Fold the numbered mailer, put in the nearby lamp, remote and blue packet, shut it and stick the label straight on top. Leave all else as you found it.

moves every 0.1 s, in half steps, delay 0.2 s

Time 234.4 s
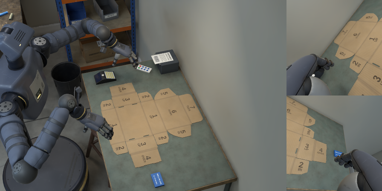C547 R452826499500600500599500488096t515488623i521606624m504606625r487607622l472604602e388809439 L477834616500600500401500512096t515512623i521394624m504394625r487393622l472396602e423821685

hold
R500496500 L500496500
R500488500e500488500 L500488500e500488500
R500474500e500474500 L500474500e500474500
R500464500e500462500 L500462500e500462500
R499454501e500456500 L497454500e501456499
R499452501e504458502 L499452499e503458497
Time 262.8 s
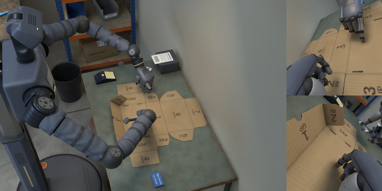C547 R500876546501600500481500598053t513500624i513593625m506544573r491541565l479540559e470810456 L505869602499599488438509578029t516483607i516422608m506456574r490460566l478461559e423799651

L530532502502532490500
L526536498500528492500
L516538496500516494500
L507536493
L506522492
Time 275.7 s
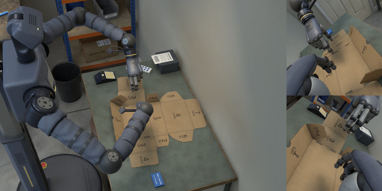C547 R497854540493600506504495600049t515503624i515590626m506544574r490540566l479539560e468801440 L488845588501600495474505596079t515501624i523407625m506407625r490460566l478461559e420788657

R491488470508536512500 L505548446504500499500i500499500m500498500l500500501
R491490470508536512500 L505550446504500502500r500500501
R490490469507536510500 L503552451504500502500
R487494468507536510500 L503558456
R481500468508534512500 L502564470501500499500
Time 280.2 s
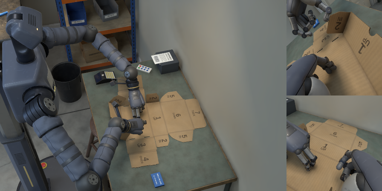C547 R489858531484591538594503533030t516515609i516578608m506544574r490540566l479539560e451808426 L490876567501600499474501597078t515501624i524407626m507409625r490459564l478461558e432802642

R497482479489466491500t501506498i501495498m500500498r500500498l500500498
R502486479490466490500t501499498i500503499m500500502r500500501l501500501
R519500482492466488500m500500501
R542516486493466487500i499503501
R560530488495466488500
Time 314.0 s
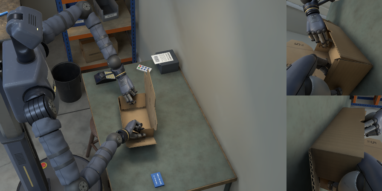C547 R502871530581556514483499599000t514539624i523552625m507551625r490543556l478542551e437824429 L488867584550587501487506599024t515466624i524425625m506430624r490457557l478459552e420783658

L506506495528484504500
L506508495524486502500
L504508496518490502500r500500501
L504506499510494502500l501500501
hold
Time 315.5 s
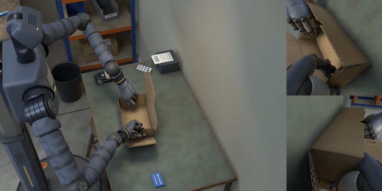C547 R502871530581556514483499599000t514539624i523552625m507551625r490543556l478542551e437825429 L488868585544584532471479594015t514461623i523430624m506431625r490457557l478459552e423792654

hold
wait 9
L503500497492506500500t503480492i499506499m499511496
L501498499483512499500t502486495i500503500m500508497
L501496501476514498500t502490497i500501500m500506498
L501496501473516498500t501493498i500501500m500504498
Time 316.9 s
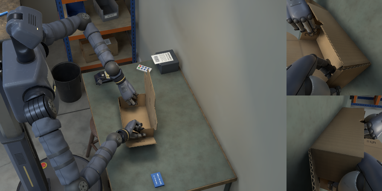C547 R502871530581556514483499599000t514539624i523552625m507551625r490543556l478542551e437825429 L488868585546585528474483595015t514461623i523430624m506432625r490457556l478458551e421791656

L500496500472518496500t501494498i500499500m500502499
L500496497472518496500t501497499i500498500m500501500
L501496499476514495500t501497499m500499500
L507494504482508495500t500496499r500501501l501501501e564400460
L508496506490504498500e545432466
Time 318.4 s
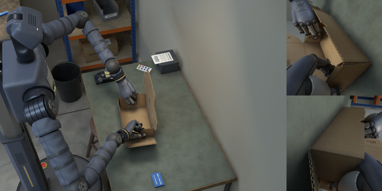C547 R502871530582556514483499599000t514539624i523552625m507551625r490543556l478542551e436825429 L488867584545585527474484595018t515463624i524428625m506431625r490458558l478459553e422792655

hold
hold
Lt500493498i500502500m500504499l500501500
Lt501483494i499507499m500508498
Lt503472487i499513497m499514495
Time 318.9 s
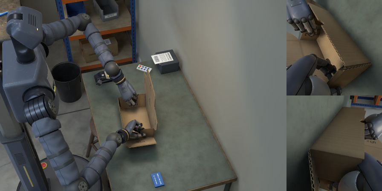C547 R502871530582556514483499599000t514539624i523552625m507551625r490543556l478542551e436825429 L488867584544584532471479594019t515463624i524428625m506431625r490458559l479459553e423792654

Lt503470485i499513496m499515494r500500498l500499499
Lt504471486i499512497m499515494
Lr500499498l500499498
Lt504473487
hold
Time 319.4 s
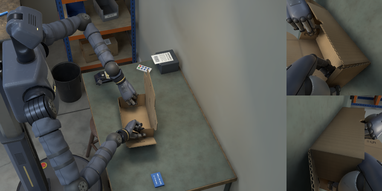C547 R502871530582556514483499599000t514539624i523552625m507551625r490543556l478542551e436825429 L488868585544584532471479593012t514459623i524432624m506433625r490457557l478459552e423792654

Lr500500499
hold
hold
hold
hold
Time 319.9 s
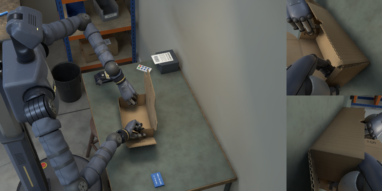C547 R502871530582556514483499599000t514539624i523552625m507551625r490543556l478542551e436825429 L488868585544584533471479593009t514458623i523433624m505434624r490457556l478459551e423792654

hold
Lt505475488
hold
Lt505476488
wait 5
L502504493489508500500t504482492i499506498m500510496
L500506494479514498500t504486495i499504499m500508497
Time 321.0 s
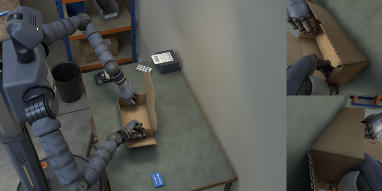C547 R502871530582556514483499599000t514539624i523552625m507551625r490543556l478542551e436825429 L488868585544584533471479593008t514457622i523434624m505435624r490457556l478459551e423792654

L499508496472516496500t504489496i499502499m500506497
L499510496469518496500t504491497i500501500m500504498
L499516496473516498500t504492497i500499500m500503499
L499518496480510496500t504492497i500498500m501501499
L500522494t504493498m501501500
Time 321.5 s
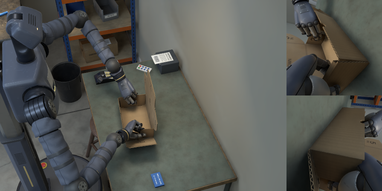C547 R502871530582556514483499599000t514539624i523552625m507551625r490543556l478542551e436825429 L488869585549586510482499598009t514459623i523434624m505436624r490457556l478459551e419788658

L500528497
L500534497t502490496
L499542499i501499501
L497548500
L499552501503500506500t502489497
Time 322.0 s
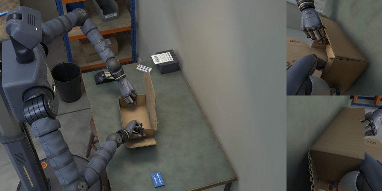C547 R502871530582556514483500599000t514539624i523552625m507551625r490543556l478542551e437825429 L488869584552585503485506599013t514462624i523433624m506436624r490456555l478458551e419788658

L497552503
Lm500499500
hold
hold
hold
L496554504
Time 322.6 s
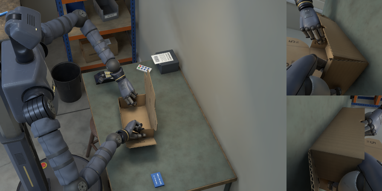C547 R502871529582556514483500599000t514539624i523552625m507551625r490543556l478542551e437825429 L489870584553585503486505599016t514465624i524432625m506436623r490457554l478459551e419789658

L496556504
L496558504
L496562504
L496564504
L494566505
L494568505
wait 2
Lt502486496
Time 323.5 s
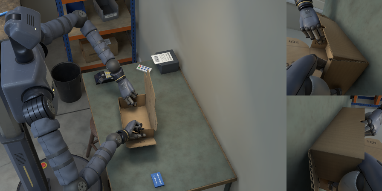C547 R502871529582556514484500599000t514539624i523552625m507551625r490543556l478542551e437825429 L489870583554584503486505599017t514466625i524432625m506436623r490457553l478459551e419790658

hold
hold
hold
hold
hold
hold
hold
hold
hold
hold
hold
Rm498485491
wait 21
Ri497488494
hold
hold
hold
hold
hold
hold
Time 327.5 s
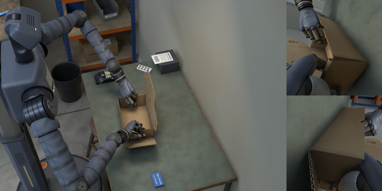C547 R502871529582556514484500599000t513539624i523552625m505551625r490543556l478542551e437825429 L489870583554584503486505599017t514466625i524432625m506436623r490457553l478459551e419790658

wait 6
Rt504529486
hold
L494558505t503477492i499504499m499504499r500500504l501500501
L496542504t505466485i499510497m499510496
L496528501t505465484i499510497r500500503
L499512499t506465483i499508497m500509496
L499506496i499507498l500500499
L500506494
Li500505499
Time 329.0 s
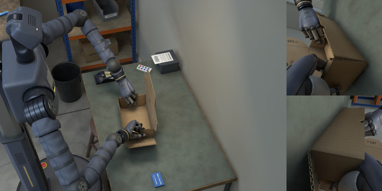C547 R502871530581556514483499599000t513539624i523552624m505551625r490543556l478542551e437825429 L489870584551586505485503599008t514462624i523438623m506439623r490457555l478459552e419789658

hold
Lt505467483
Li499503499
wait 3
L500516494
L500522494
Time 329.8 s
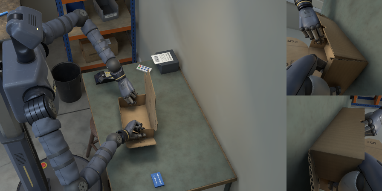C547 R502871530582556514483499599000t513539624i523552624m505551625r490543556l478542551e436825429 L488870584551586505485503599006t514461624i522440623m506441622r490456555l478459551e419789658

L499530496m499507497
L499536496i500504498
L499544496
L497550497
Rt503529486i497487494 L499552499m500506497
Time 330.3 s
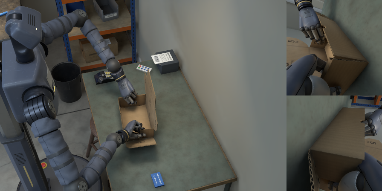C547 R502871530582556514483500599000t513539624i523552624m505551625r490543556l478542551e437825429 L489870584553585505485504599006t514462624i523441622m505442622r490457554l478459551e418790658

hold
hold
hold
hold
hold
L496554501t504471487i499500500m500503498r500500501
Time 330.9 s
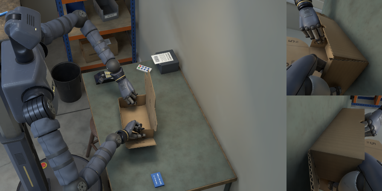C547 R501871529582556514483500599000t513539624i523552625m505551625r490543556l478542551e437825429 L489870583553585504486504599006t514462624i523441622m506442622r490457554l478459551e419790658

Lt503475490i500498501m500502499
L496558501t503478491i500496501m500501500
Lt503480492m500499500
L496560504t502481493i500497501
L496562504t502482494i500497501
Lt502483494m500499501
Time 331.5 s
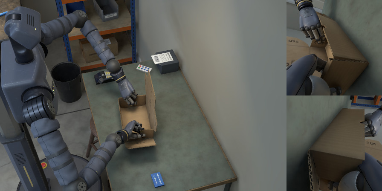C547 R501871529582556514483499599000t513539624i523552625m505551625r490543556l478542551e437825429 L489870583553584504486504599009t514464625i522437623m506441622r490457554l478459551e419790658

Lm500498501
Lt502483494
hold
Lt502484495
Li501499500
hold
Li500499500
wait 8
Ri497486493
hold
hold
hold
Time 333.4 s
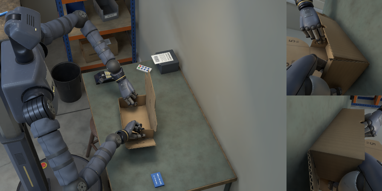C547 R501871529582556514483499599000t513539624i521552625m505551625r490543556l478542551e437825429 L489870583553585504486505599013t514465625i523434624m506439623r490457554l478459550e419790658

Rt503529486i500487494
hold
hold
Ri497486493
hold
hold
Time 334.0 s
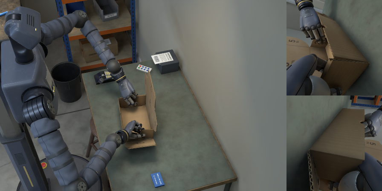C547 R501871529582556514483499599000t513539624i523552625m505550625r490543556l478542551e437825429 L489870583553585504486505599013t514465625i523434624m506439623r490457554l478459550e419790658

hold
Ri500487494
hold
hold
Rt502529486i496486493
hold
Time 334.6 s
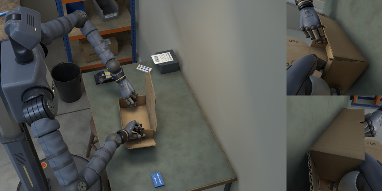C547 R501871529582556514483499599000t513539624i524552625m505550625r490543556l478542551e437825429 L489870583553585504486505599013t514465625i523434624m506439623r490457554l478459550e419790658

hold
Ri500487494
hold
hold
hold
hold
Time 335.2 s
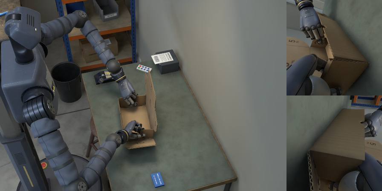C547 R501871529582556514483499599000t512539624i521553624m505551625r490543556l478542551e437825429 L489870583553585504486505599013t514465625i523434624m506439623r490457554l478459550e419790658

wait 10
L494554505
L496546504500502508500t503476490i500504499m500504498r500500503l501500501
L496536501t505466483i499510497m500509496
L497528500t505465483
L500520497t505465483i499507498m500507497
L500512494498502504500i500504499r500500501
L500508494
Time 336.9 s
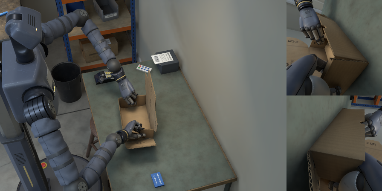C547 R501871529582556514483499599000t512539624i521553625m505551625r490543556l478542551e436825429 L489870583552585504486504599006t514462624i522441622m506442622r490456555l478459551e420788658

L502506493
L500504492l500500499
L500502492r500501500
L500500492
L502498493496502501500
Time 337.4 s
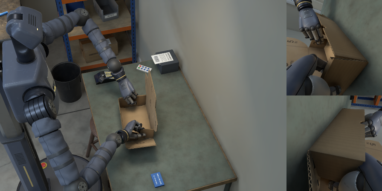C547 R502871530582556515483499599000t512540624i521553625m505551625r490543556l478542551e436825429 L489870583551586504487503599004t514461624i523441622m506442622r490456556l478459551e420787658

L502498493493502501500
L502498493492504500500
L502498493489504500500
Rt502528487 L503498494489504500500
L504498496490504498500
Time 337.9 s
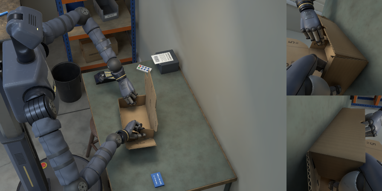C547 R502871530582556515483499599000t512540624i521553625m505551625r490543556l478542551e436825429 L488869583551586501489506599004t515460624i523441623m506441622r490456556l478459551e423782657

L504498496490504498500
hold
Lm499508496
Li499505498
hold
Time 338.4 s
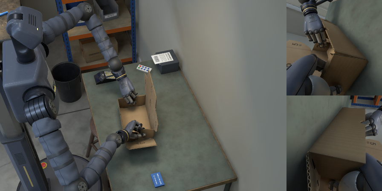C547 R502871530582555514483499599000t512539624i521553625m505551625r490543556l478542551e436825429 L489869583551586495491511599004t516460624i523441623m506441623r490456556l478459551e427776654

Lt503468484
hold
L503498492497500500500
L501502483500498500500
L500504486504494502500
L497506491508492503500
L497508494510490502500t502469484e457574510
L497514497e472554502
